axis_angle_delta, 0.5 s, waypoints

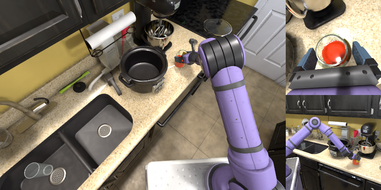R 1000 -7 999, 71 34 -62, 43 -90 -1, 94. Camera 321 307 1708, 48 -2 -88, -5 -100 0

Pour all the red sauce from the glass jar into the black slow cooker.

position: 0.0 0.0 0.0; gripper: 4.1
